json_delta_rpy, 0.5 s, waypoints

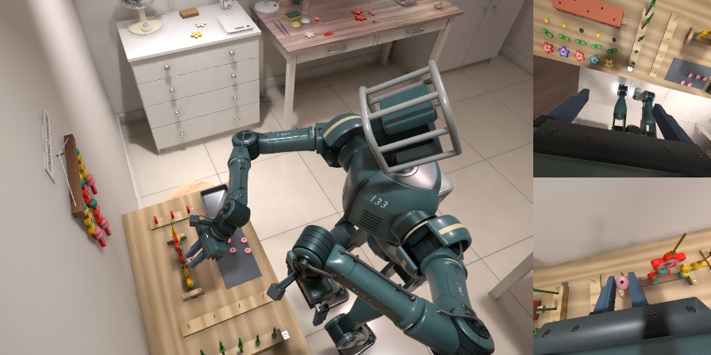R 613 -89 178, 71 -1 -71, -2 -100 -1, 22. L 416 206 369, 0 0 -100, 0 -100 0, 110. Base. Camera 633 484 1165, -27 -59 -76, -91 40 0

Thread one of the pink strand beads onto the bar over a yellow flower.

{"right": {"position": {"x": 14.3, "y": 0.2, "z": -1.2}, "rotation": {"roll": 0.0, "pitch": -0.1, "yaw": 0.2}, "grip": 0.14}, "left": {"position": {"x": -0.4, "y": 0.2, "z": -0.1}, "rotation": {"roll": -0.1, "pitch": -0.1, "yaw": 0.0}}, "base": {"forward": 0.4, "left": -0.3, "turn_left": 0.0}}
